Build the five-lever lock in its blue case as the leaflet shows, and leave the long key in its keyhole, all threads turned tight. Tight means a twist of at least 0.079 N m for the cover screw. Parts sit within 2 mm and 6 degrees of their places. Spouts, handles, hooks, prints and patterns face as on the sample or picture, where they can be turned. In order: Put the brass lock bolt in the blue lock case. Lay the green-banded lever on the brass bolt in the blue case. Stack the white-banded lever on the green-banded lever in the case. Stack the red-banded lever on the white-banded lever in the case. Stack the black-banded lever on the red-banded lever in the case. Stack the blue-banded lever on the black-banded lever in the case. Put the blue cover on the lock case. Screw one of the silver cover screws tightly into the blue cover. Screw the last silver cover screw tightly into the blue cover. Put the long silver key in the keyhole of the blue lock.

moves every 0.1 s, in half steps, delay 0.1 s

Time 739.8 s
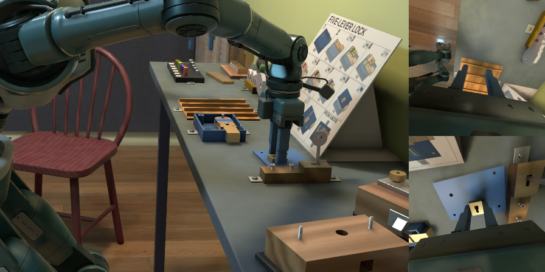C517 R540605570499600499526499404027e495524517 L500573696499600500599501517041e434531727

R465430540500504500500
R451448560500504500500
R440472571500506500500
R435488578500506500500
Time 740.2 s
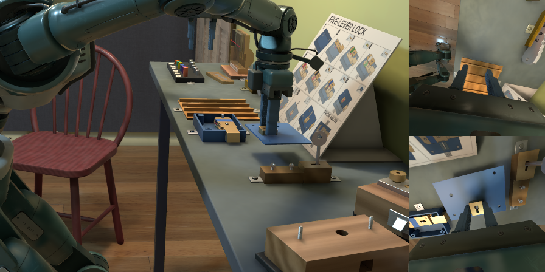C517 R535593576500600499524499403027e493517519 L500573696499600500599501517041e434531727

R433496579500506500500
R435500578501506498500e502476555
R436506576501506498500e501480558
R439514573500504500500e504490562
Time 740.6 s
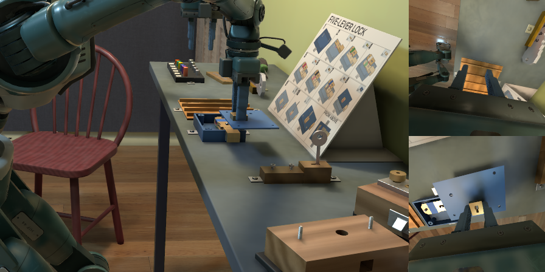C517 R520591595501600498519498402027e493512529 L500573696499600500599501517041e434531727

R454520557e504498551
R474524533502502501500
R489520513
R497510503
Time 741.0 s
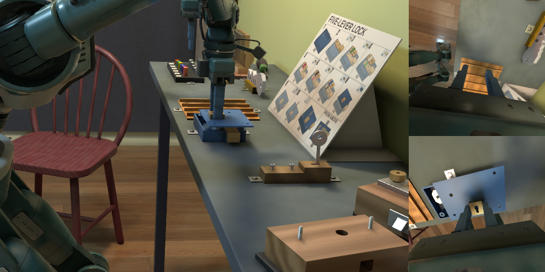C517 R510595607501600498517498401027e494511540 L500573696499600500599501517041e434531727

hold
hold
R500496500
hold
hold
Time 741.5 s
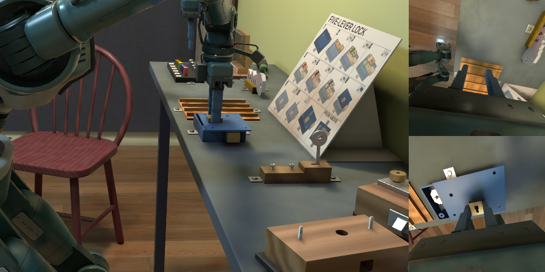C517 R510597607500600499517499401027e494512540 L500573696499600500599501517041e434531727

R500496500
hold
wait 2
R496500516
R495500530
